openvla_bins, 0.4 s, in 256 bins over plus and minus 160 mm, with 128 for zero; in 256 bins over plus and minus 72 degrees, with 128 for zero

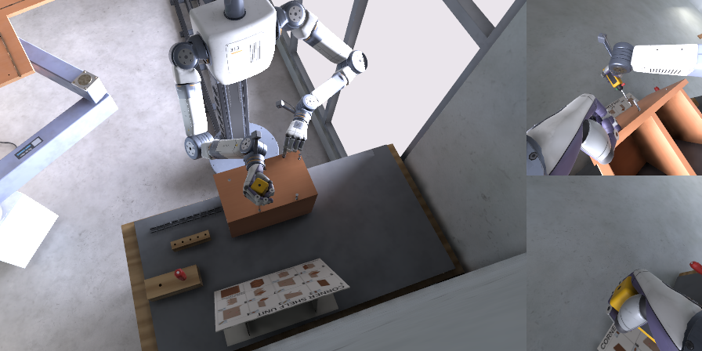R 24 76 1062, 68 62 -39, -73 52 -44, 0, tips 24 50 101, 20 49 118, 6 30 86, -8 26 86, -23 38 100. L 81 -78 1351, -31 92 24, 15 -20 97, 0, tips 21 -44 80, 17 -48 124, 6 -44 74, -10 -40 66, -22 -38 59. Base. Camera 1412, 0 -43 -90

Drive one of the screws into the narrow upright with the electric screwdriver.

127 128 129 128 128 128 0 128 128 128 128 128 128 128 128 128 128 128 128 128 128 128 128 128 128 128 128 128 0 128 128 128 128 128 128 128 128 128 128 128 128 128 128 128 128 128 128
